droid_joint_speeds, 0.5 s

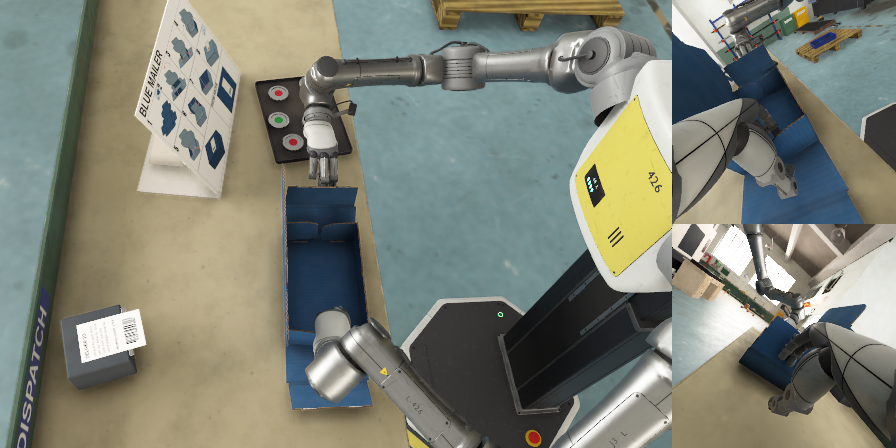R joints 20 44 -13 82 118 -81 -84, 553 -274 73, 3 58 -81, 1 81 58, 59, tips 12 12 134, 26 89 136, 7 86 135, -11 44 71. L joints 37 36 -46 98 83 -69 -39, 550 87 42, -15 -6 -99, -2 100 -6, 26, tips 15 -21 122, 17 -80 124, 7 -46 80, -11 -43 71. Torso joints 801. Base. Camera 725 492 1141, -15 -52 -84, -99 10 11

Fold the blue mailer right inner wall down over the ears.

[-0.03, -0.23, 0.10, -0.03, 0.17, 0.00, -0.13, 0.70, 0.004, 0.022, 0.000, 0.000, -0.027, 0.000, 0.000, -0.019, 0.000, 0.000, 0.000, 0.000, 0.00, 0.00, 0.00, 0.00, 0.00, 0.00, 0.00, 0.74, 0.000, 0.000, 0.000, 0.000, 0.000, 0.000, -0.001, -0.002, 0.000, 0.000, 0.000, 0.000, 0.000, 0.000, 0.000, 0.000]
